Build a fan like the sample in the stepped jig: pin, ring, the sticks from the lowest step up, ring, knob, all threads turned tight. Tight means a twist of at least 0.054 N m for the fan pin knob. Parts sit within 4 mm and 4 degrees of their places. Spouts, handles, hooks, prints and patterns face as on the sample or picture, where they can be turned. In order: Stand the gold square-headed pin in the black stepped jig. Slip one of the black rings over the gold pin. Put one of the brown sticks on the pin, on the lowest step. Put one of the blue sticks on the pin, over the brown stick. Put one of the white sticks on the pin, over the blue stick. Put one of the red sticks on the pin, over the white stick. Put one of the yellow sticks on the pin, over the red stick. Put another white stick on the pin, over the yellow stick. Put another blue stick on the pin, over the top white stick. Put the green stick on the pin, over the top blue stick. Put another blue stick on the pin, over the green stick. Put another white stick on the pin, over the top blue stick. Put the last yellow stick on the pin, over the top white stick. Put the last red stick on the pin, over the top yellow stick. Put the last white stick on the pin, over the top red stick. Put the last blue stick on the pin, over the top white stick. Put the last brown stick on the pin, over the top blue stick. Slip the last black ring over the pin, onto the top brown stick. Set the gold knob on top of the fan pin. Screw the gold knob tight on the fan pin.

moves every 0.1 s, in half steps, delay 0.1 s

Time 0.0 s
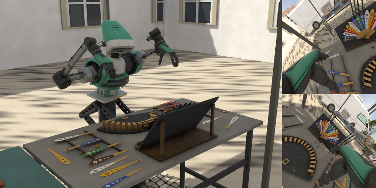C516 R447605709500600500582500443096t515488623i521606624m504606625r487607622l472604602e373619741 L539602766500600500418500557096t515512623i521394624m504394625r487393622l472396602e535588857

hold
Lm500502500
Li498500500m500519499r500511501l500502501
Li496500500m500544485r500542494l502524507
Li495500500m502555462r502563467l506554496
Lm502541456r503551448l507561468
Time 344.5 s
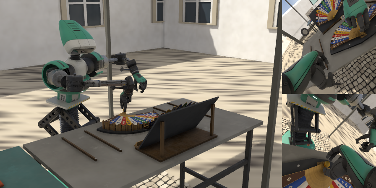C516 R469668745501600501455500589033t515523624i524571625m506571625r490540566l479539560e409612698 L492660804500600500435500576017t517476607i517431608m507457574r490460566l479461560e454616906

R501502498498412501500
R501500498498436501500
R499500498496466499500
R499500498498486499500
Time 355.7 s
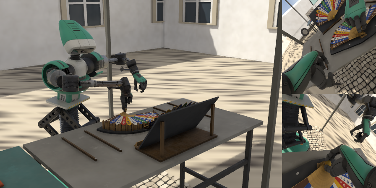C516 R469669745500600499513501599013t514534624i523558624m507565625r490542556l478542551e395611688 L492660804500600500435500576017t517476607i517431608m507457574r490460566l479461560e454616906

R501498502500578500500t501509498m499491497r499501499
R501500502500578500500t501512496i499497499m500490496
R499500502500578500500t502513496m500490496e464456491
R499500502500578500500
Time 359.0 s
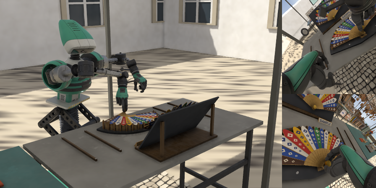C516 R470669745500600500501500400021t515530624i524562625m506568626r490543556l478542551e417597711 L492660804500600500435500576017t517476607i517431608m507457574r490460566l479461560e454616906

R498498501500456500500i500508500m500504499r500499504l501497504
R498498501500426500500m500500499r500498507l500499503e465482464
R498498501500406500500m500499500r500500504l500499502
R497498503502410499500r500501504l500500502e445482449
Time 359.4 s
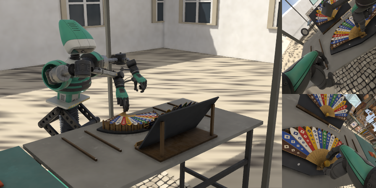C516 R471668746500600500546500411033t515523624i524570625m506571625r490541562l478540555e410594704 L492660804500600499435500576017t517476607i517431608m507457574r490460566l479461560e454616906

R497498503502432499500r500500502
R499498502500462500500r500500502l501500502
R500500500500486500500
Rr500499501l501500502
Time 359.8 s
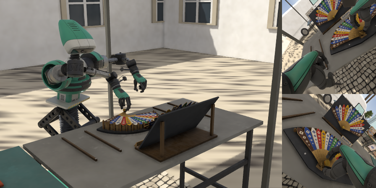C516 R470668746500600500572500431033t515523624i524570625m506571625r490541565l478540557e404593698 L492660804500600500435500576017t517476607i517431608m507457574r490460566l479461560e454616906

hold
Rt500502500i500499500m500497500r500499501l500500502
Rt500505500i500496500m500495500
R500502500m500494500
Rt500504500i500496500m500494500
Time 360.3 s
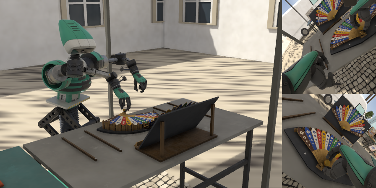C516 R470668746500600500572500430027t515526624i524568625m506568626r490540566l478539559e404593698 L492660804500600500435500576017t517476607i517431608m507457574r490460566l479461560e454616906

Rt500504500i500496500m500495500
Rt500504500i500496500
Rt500499500i500501500m500499499
Rt501507498i500498499m500496498r500500499l501500499
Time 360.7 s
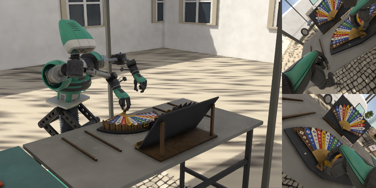C516 R470669746500600500572500430019t515530624i524563625m506563626r490540566l478539560e404593698 L492660804500600500435500576017t517476607i517431608m507457574r490460566l479461560e454616906

Rt501512496i499496498m499493497r500500497l501500497
hold
Rt501511497i499495499m500492497r500500497l501500497
R500498500500508500500t501514496i499494499m500491497r500500497l501500498
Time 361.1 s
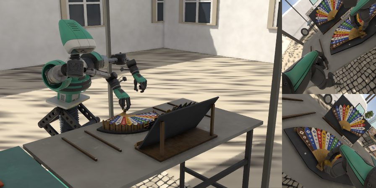C516 R470669746500600500572500430016t516532623i523563624m506562625r490540563l479540557e404593698 L492660804500600500435500576017t517476607i517431608m507457574r490460566l479461560e454616906

R500498500500518500500t501516495i499493498m500490496l500500498
R500498500500530500500r500500497l500500498
R500498500500538500500t501517495i499493498m499489496l500500498
R500498500498542501500r500501497l500501498e528500528
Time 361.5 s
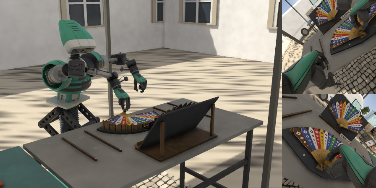C516 R470669746500600500560500420015t515532624i523562624m506562625r490540560l479540554e407594701 L492660804500600500435500576017t517476607i517431608m507457574r490460566l479461560e454616906

R500498500498544501500
R499500498498546501500
R499500498500546500500t500514496i500495499m500491496r500501498l500501498
R499500498500544500500t500513496
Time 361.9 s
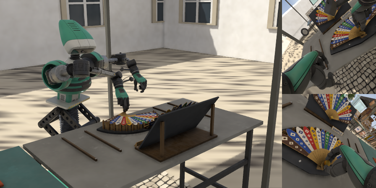C516 R470669746500600500532500405015t515532624i523561625m505562626r490541558l478541553e413595706 L492660804500600500435500576017t517476607i517431608m507457574r490460566l479461560e454617906

R500498500500542500500t500511497i500496499m500492497e521506525
R502498499500536500500t500510497i499497499r500501499
R500500500498528501500t500509497m500493497
R500500500500516500500t500508497i500498499r499502499
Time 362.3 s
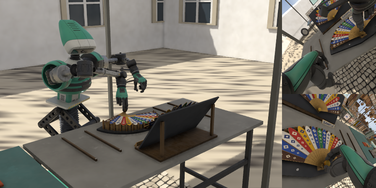C516 R471669746500600500505500400015t515531624i523561625m506562626r490542556l478541551e416597710 L492660804500600500435500576017t517476607i517431608m507457574r490460566l479461560e454617906

Rt500508498m500494497
R499498498t500510497m500493497
Rt501514496i499496499m500492496
Rt501515495m500491496
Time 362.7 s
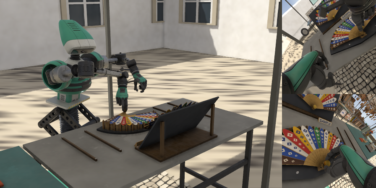C516 R470669745500600500500500400016t514531624i524561624m506562625r490543556l478542551e417597710 L492660804500600500435500576017t517476607i517431608m507457574r490460566l479461560e454617906

Rt500508498i499498499m500495498
R500496500t500501500i501500500m500499500
Rt500498500i501501500m500501500
Rt500498500i500502500m500501500
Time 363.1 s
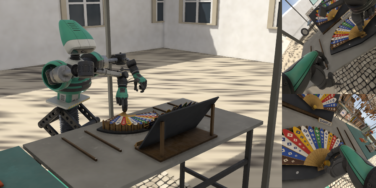C516 R470668745500600500501500400018t514530624i524562625m506563626r490543556l478542551e416597710 L492660804500600500435500576017t517476607i517431608m507457574r490460566l479461560e454617906

Rt500498500i500503500m500502500
Rt500498500i500503500m500502500
R498498501500492500500t500494500i500506500m500507499r500499502l500499501
R498500501500476500500t500495500r500498506l501498505
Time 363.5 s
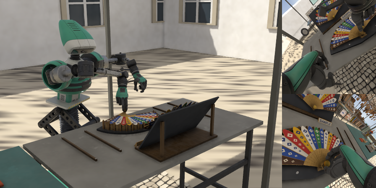C516 R470668745500600500502500400025t514527624i524566625m506566626r490543556l478541551e416597710 L492660804500600500435500576017t517476607i517431608m507457574r490460566l479461560e454617906

R498500501500456500500i500504501r500499504l500499504
R498500501500436500500t501499500i500502501m500502500r501497504l500499503e472482472
R498498501500430500500r501498504l500500502
R499498502500440500500
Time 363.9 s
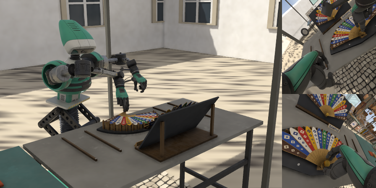C516 R470668746500600500541500409033t515523624i524570626m506571625r490540562l478540556e411594705 L492660804500600500435500576017t517476607i517431608m507457574r490460566l479461560e454617906

R498498501500460500500r500500502l501500502
Rr499501503l501499503
hold
R501500502l500500502
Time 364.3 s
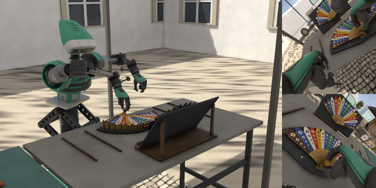C516 R470668746500600499556500417033t515523624i524570626m506571625r490540566l479539559e408593702 L492660804500600500435500576017t517476607i517431608m507457574r490460566l479461560e454617906

hold
R500500500t500504500i500494500m500496500
Rt500509500m500490500
R500502500t500504500i500494499m500496500
